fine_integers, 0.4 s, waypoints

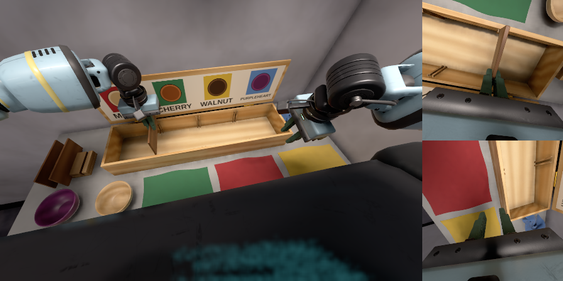R 358 -303 201, 20 0 -98, 98 0 20, 30. L 524 136 150, -1 0 -100, 0 100 0, 5. Base. Head -12 55. Camera 146 -14 552, 56 -11 -82, -20 -98 0
35781,-30288,20066,21152,21128,2126,2969,52360,13586,14980,-10,-31310,40,544,0,0,0,-2008,9672

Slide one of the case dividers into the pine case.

35805,-30262,20067,21152,21131,2122,2969,52279,13652,13411,-6,-31373,37,19,11,2,2,-2014,9667
